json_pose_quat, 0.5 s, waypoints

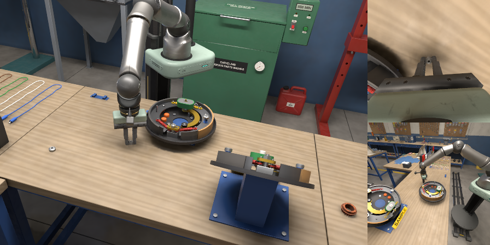R 468 -493 813, 0 0 -100, -36 -93 0, 17. Base. Camera 1275 -892 1507, -65 51 -56, 58 81 7
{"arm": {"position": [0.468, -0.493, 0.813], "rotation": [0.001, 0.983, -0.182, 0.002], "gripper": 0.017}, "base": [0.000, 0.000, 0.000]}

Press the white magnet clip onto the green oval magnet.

{"arm": {"position": [0.466, -0.461, 0.900], "gripper": 0.000}}
